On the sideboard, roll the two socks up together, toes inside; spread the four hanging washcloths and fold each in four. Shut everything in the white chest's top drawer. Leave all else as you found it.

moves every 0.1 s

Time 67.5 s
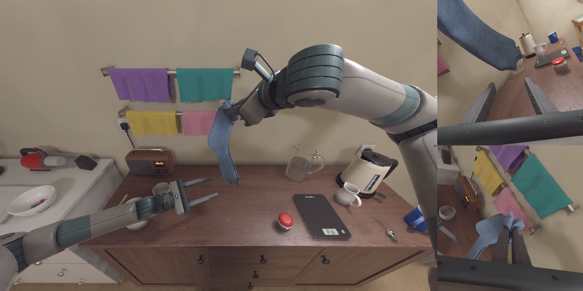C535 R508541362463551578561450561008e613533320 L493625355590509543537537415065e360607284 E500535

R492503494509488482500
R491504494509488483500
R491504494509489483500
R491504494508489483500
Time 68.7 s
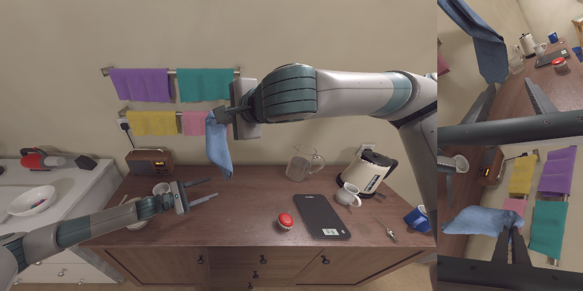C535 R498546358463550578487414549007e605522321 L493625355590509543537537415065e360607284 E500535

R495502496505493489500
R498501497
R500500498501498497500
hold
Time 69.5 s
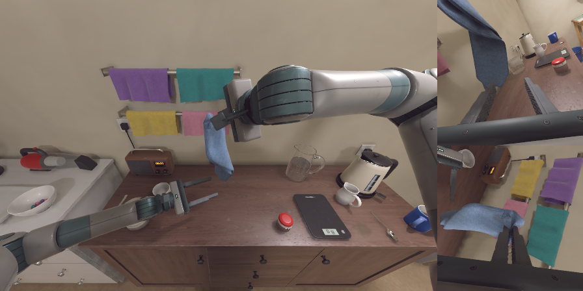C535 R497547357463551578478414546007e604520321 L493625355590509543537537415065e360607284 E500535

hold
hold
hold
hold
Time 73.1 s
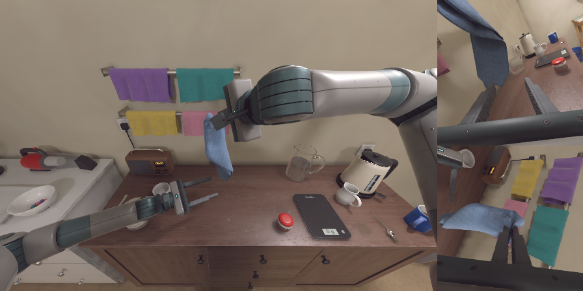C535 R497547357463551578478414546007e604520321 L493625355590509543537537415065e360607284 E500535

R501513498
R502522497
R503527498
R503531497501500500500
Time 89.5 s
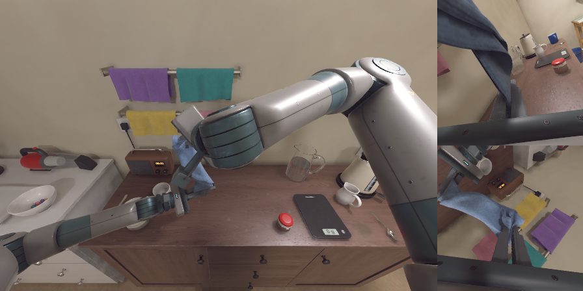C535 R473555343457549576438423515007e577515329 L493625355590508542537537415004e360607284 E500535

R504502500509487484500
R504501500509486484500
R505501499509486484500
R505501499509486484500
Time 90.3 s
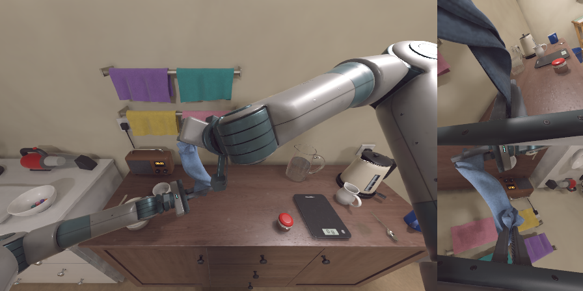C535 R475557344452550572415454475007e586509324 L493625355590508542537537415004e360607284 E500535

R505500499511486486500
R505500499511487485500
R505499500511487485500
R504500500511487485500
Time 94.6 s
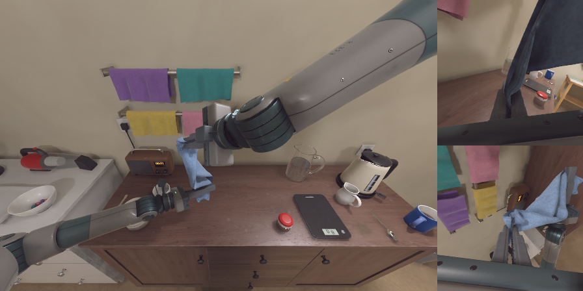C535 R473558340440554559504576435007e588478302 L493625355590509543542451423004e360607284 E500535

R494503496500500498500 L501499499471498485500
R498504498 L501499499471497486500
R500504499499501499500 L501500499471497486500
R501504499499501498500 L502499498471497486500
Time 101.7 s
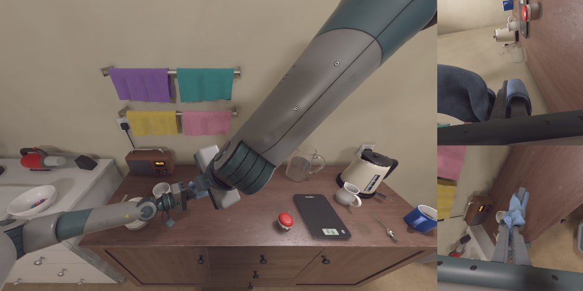C535 R482586325464578551540562433007e561469298 L493625355590508543493600494004e359599289 E500535

R507514495497500498500 L502499499471497486500e502508496
R507514495497500498500 L502499499472497486500
R506513496 L502499499472497486500
R506513496498499498500 L502498498471498486500
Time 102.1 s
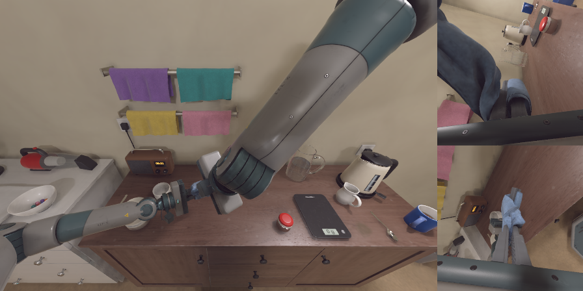C535 R484591324466581548541559430007e560471301 L493625355590509543511591460004e359602288 E500535

R506513497498499498500 L502498498471498486500
R505513498497500498500e499511512 L502498498472497486500
R505514499497500498500e499511513 L502498498472497486500
R504513500497500498500e498510511 L502499499473497487500
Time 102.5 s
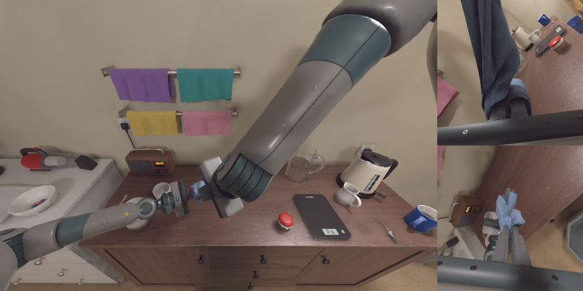C535 R486597324468583546542556429007e560475305 L493625355590509543526568431004e360604286 E500535

R503509500e498506506 L502499499481499491500
Re499503502
hold
hold
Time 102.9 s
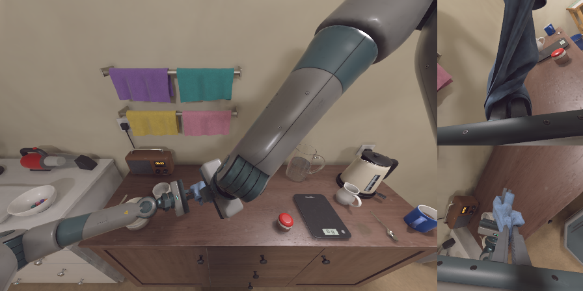C535 R486599324469584544543554428007e559476306 L493625355590509543532553421004e360605285 E500535

R502499498
R502500498 L502499499498499499500
R502504499499500499500 L502499499489499494500
R503509501498501499500 L501498499479498490500
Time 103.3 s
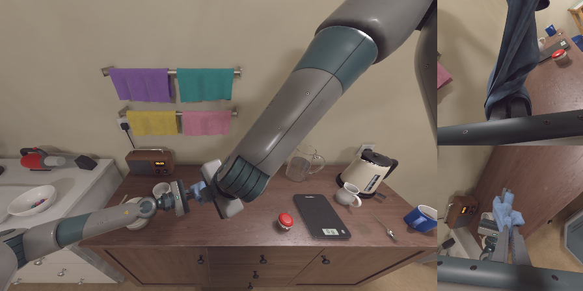C535 R486600324469584544543554428007e559476306 L493625355590509543534549420004e360605286 E500535

R503512502497500499500 L501499499473498487500
R503513502497500498500 L501498499471497486500
R503513502497500498500 L502499499471497486500
R503512503498500498500 L502499499471497486500
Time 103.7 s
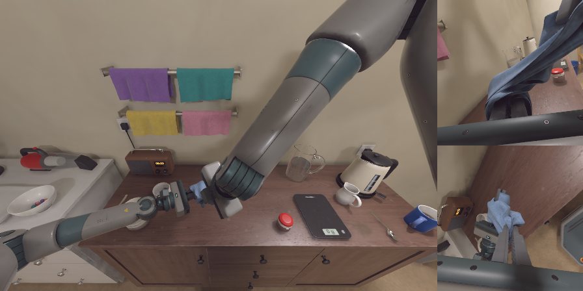C535 R487604325471586541544551426007e557479309 L494625355590509543542512410004e360605285 E500535

R503511503498500498500 L501499499471497486500
R502511504497500498500 L501499499471497486500
R502510504497500498500 L501499499471497486500
R502510505497500498500 L501499499472498486500
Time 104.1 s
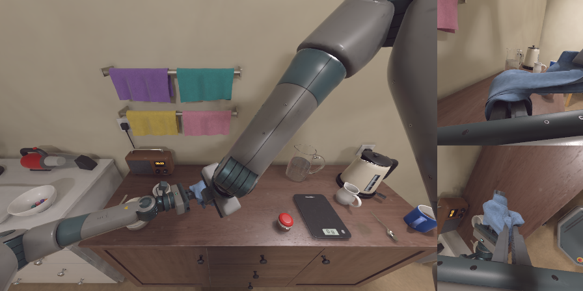C535 R487609327473588539545547424007e556481311 L494625355590509543544472415004e360605285 E500535

R502509505 L501499499472498486500
R501509506498500498500 L501499499472497486500
R501509506497500498500 L501499499471497486500
R501508506 L501498499471497486500
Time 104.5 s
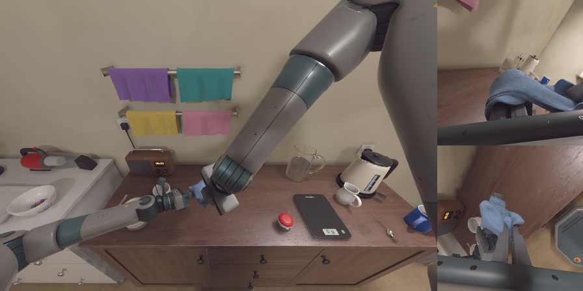C535 R488612329475590536546544423007e553482312 L494625355590509543539437433004e360606285 E500535

R501508506 L501498499471497486500
R501508506 L501499499471497486500
R501509507 L501499499471497486500
R500507506 L501499499474498487500
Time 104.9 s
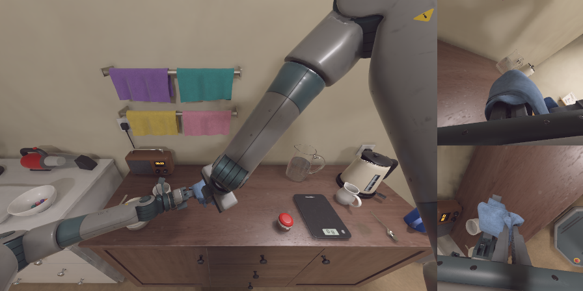C535 R487616332475590535546543422007e553485314 L494625355590510543527411463004e360606285 E500535

R500504503 L501499499483499491500
hold
R501500499 L501499499497500499500
L501499499499500500500
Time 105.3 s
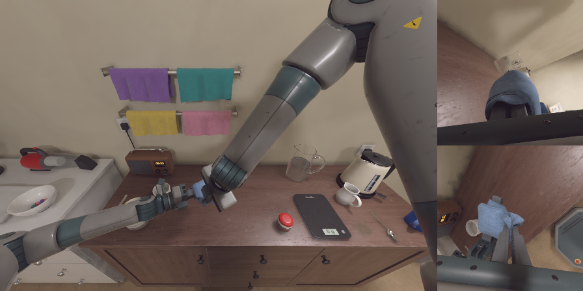C535 R487617334475590535546543422007e553486315 L494625355590509543521405477004e360606285 E500535

hold
R502500497500500500538
R504499493
R507497488
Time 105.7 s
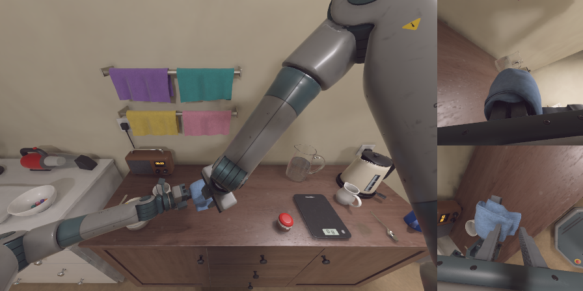C535 R488617333475590535546543422045e553487315 L494625355590509543521405477004e360606285 E500535

R511493483
R514489482499502500500
R515485487496506500500e509482486
R516481494493511500500e506475478
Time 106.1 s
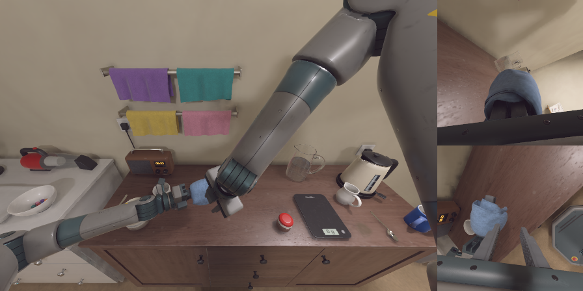C535 R492614328476591534544542420045e556483312 L494625355590509542521405477004e360606285 E500535

R516478499492514500500e504470472
R516475501492515501500e503469468
R516474502492515501500e511475473
R515475502492514501500e529490488
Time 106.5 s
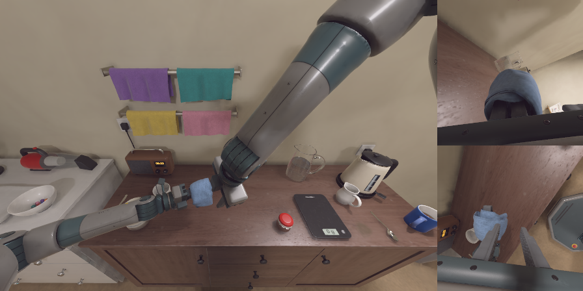C535 R497605328481594529528533410045e559472302 L494625355590509542520405477004e360606285 E500535

R513478500492513501500e561523517
R513480499492512501500e583558541
R515482501493511500500e579569543
R515485502495509500500e555555529
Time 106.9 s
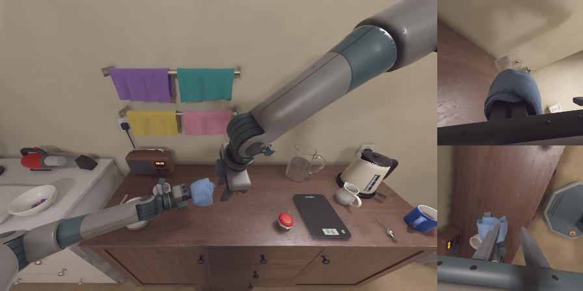C535 R501598328484596522513524404045e583486311 L494625355590510543521405477004e360606285 E500535

R509489501497506500500e529533515
R503493498e512516507
hold
R500499499500501500500
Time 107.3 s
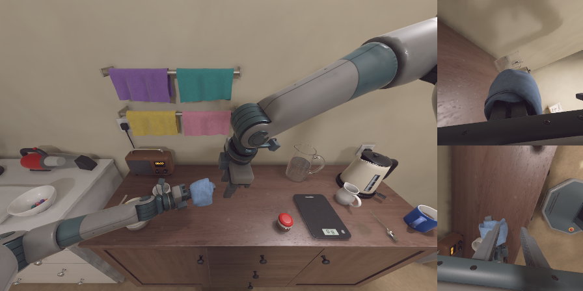C535 R504595328485597520508522403045e591494314 L494625355590509543521405477004e360606285 E500535

hold
hold
L501499499
hold
hold
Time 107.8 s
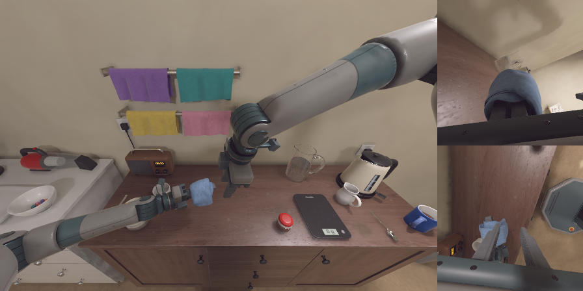C535 R504595329485597520508522403045e591494314 L493625355590509543521405477004e360606285 E500535

hold
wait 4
L495500499502498502500
L488502498504495504500
L479504498506492506500
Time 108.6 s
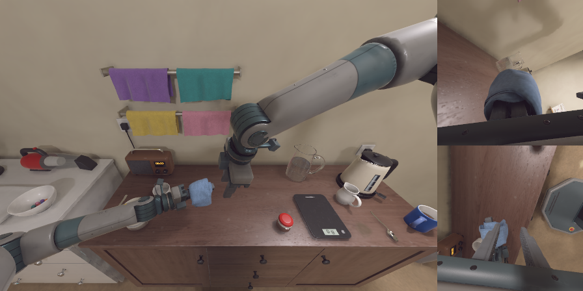C535 R503595329485597520508522403045e591494314 L492625355589510545523406476004e359606283 E500535

L474505497508490508500e487498480
L470505498509489509500e486497478
L470504498509489509500e487498477
L470505498509489509500
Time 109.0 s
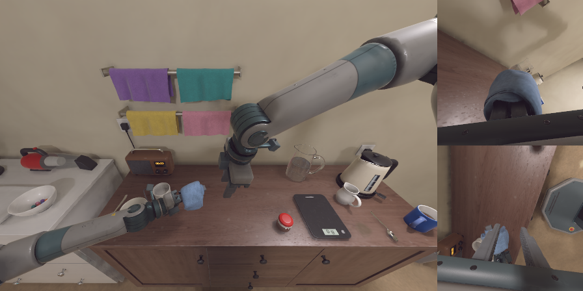C535 R504595329485597520508522403045e591494314 L481627355581514557536412470004e354605275 E500535

L469505498509489510500
L470505497510489510500
L469505497510488510500
L469505497510488509500
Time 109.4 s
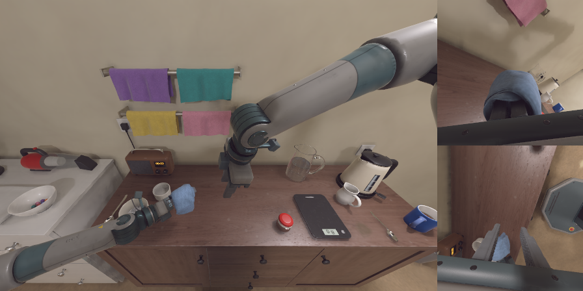C535 R504595329485597520508522403045e591494314 L470630354571516569551421466004e350606265 E500535

L469505497509488510500e494502478
L471506497509489511500e494499484
L473507497508489512500
L477509497507490514500
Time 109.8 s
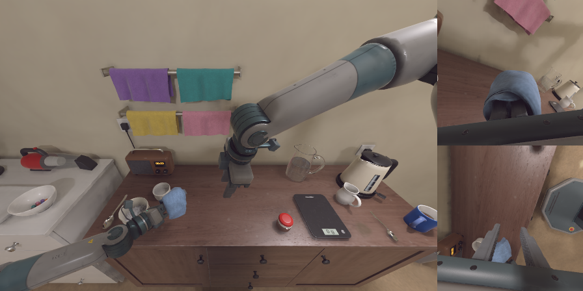C535 R504595329485597520508522403045e591494314 L459632354558515580565433466004e347606258 E500535

L480510497506490515500
L482512496505490516500
L483512496504490516500
L484512496504491517500
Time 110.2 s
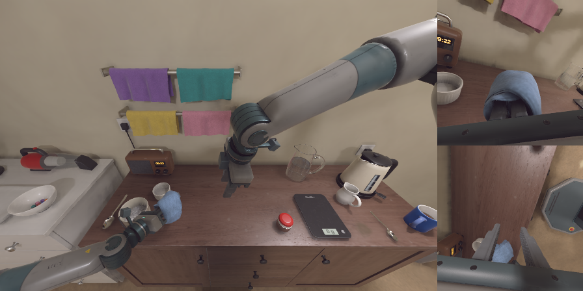C535 R504595329485597520508522403045e591494314 L451636353545519587581449470004e347606257 E500535

L483512496504491517500
L483512496504490517500
L483511496504490516500e506509502
L483510496504490516500
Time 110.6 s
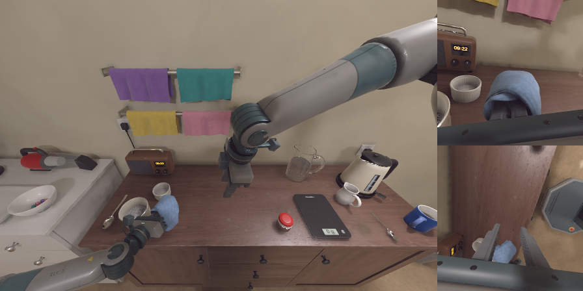C535 R504595329485597520508522403045e591494314 L445641352530522593592468478004e349609256 E500535

L484510496504491516500
L485511496504491516500
L489512496504491516500
L499515496503493514500
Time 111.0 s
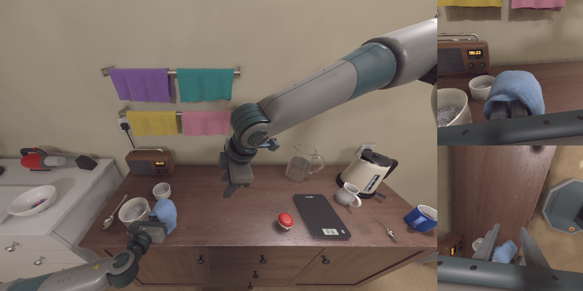C535 R504595329485597520508522403045e591494314 L439645351515522596599488487004e352614256 E500535

L510519497502495512500
L518520498501497510500
L521521498501498509500e525526508
L521520498501498508500
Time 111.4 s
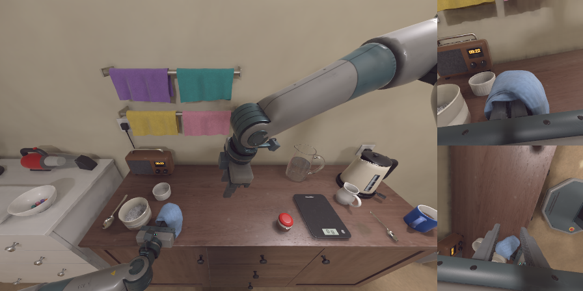C535 R504595329485597520508522403045e591494314 L444653350507521597600502492004e360623257 E500535

L521520497500498508500
L521520497500498508500
L520519497500498508500
L517515498500499507500
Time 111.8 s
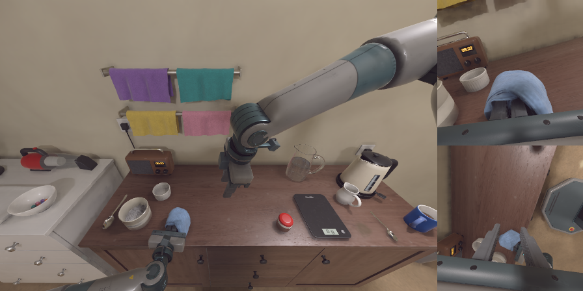C535 R504595329485597520508522403045e591494314 L451660349503521598599512494004e369632259 E500535

L513511499500499505500
L508505499
L503502499
hold
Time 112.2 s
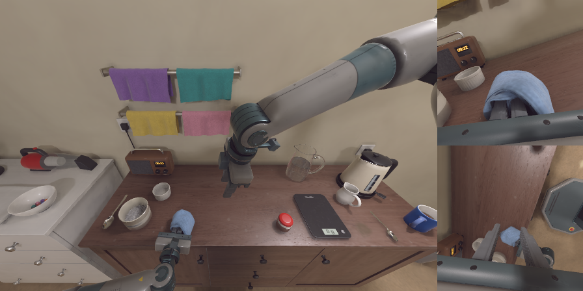C535 R503595329485597520508522403045e591494314 L454663349501521598599516495004e374635259 E500535

hold
hold
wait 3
L500500500
hold
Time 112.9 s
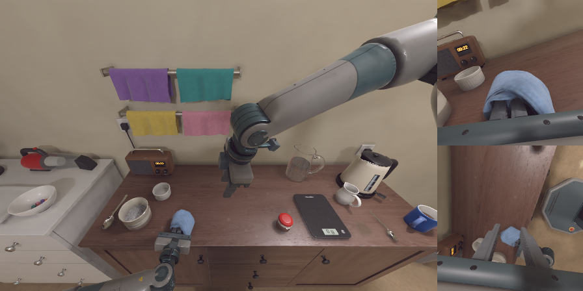C535 R503595329485597520508522403045e591494314 L454664349501521598599516495004e373635259 E500535

hold
hold
L501498499500499498500
L503496498500499496500e502501503
L505495498500498492500e504503502
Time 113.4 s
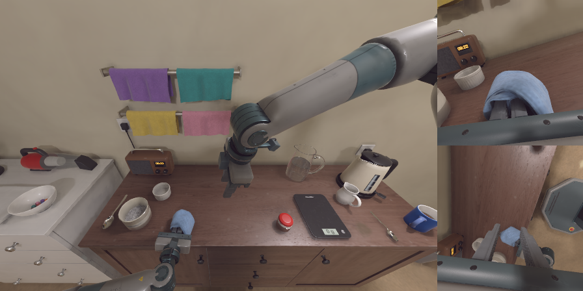C535 R504595329485597520508522403045e591494314 L455663349501521598599513496004e374635259 E500535

L507494497500497490500e505504500
L507495496500497488500
L508496496501497488500
L508498495501497488500
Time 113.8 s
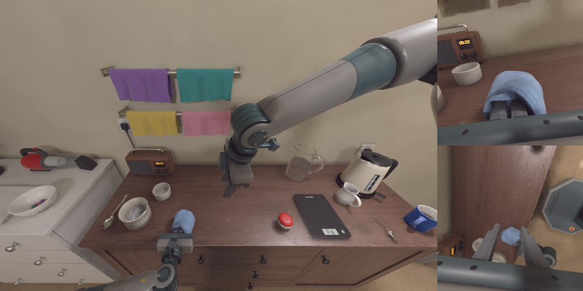C535 R504595329485597520508522403045e591494314 L457662348501521598600498500004e376637258 E500535

L508499495500497488500
L508500495500498488500
L509499496500498488500
L508501495500498489500
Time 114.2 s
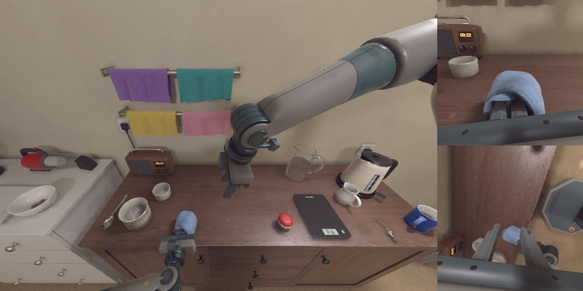C535 R503595329485597520508522403045e591494314 L460662347501521598599483503004e379640255 E500535

L507503496500498490500e507506497
L505504497501498492500e506504499
L504503498501498494500
L502502498500499497500
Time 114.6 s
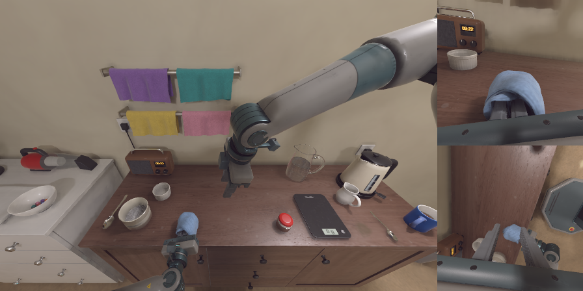C535 R503595329485597520508522403045e591494314 L461663346501520598597475505004e381642254 E500535

hold
hold
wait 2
R500500500500501500500
R497502501500502500500e497506505
